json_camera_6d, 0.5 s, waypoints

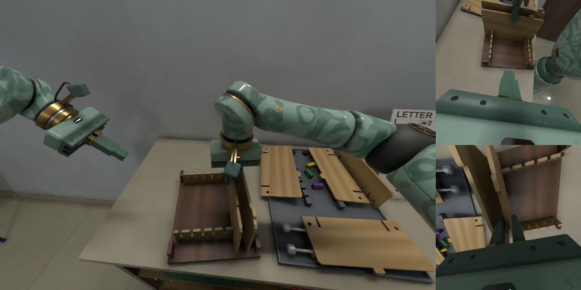R 39 93 411, 0 78 63, -100 4 -5, 14. L -239 23 374, 70 59 39, -9 63 -77, 0. Base. Head 0 39. Camera 1259, 0 -78 -63
{"right": {"position": [0.039, 0.093, 0.411], "rotation": [0.062, 0.628, -0.775, -0.998, 0.038, -0.050], "gripper": 0.014}, "left": {"position": [-0.239, 0.023, 0.374], "rotation": [0.707, -0.506, -0.494, -0.094, 0.625, -0.775], "gripper": 0.000}, "base": [0.000, 0.000, 0.000], "head": [0.002, 0.681]}

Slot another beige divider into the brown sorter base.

{"right": {"position": [0.065, 0.040, 0.375], "rotation": [0.036, 0.633, -0.773, -0.995, -0.047, -0.085], "gripper": 0.026}, "left": {"position": [-0.239, 0.023, 0.374], "rotation": [0.707, -0.506, -0.494, -0.094, 0.625, -0.775], "gripper": 0.000}, "base": [0.000, 0.000, 0.000], "head": [0.002, 0.681]}
